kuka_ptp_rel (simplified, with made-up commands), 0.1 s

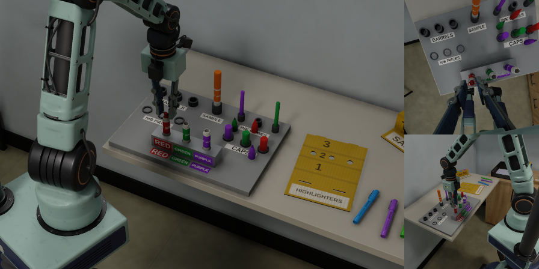R joints -26 17 -9 118 4 44 -4, 422 129 145, 1 0 -100, 32 -95 0, 25. Torso joints 361. Base. Camera -453 -878 1270, 52 52 -67, 71 -70 0

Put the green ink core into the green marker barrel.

PTP_REL {A1 0.50, A2 -0.38, A3 -0.16, A4 -1.25, A5 -0.09, A6 1.66, A7 -0.54}
